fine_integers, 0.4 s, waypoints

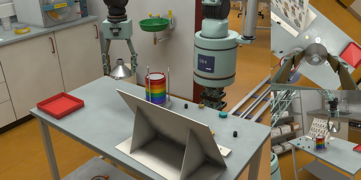R 894 -41 240, 3 -1 -100, 49 -87 2, 106. Base. Camera 1793 890 756, -66 -62 -44, -66 75 -6
89435,-4136,23985,30241,7994,384,10631,0,0,0

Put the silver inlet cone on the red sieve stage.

74518,3739,25304,31209,3558,-49,10066,7,-2,1
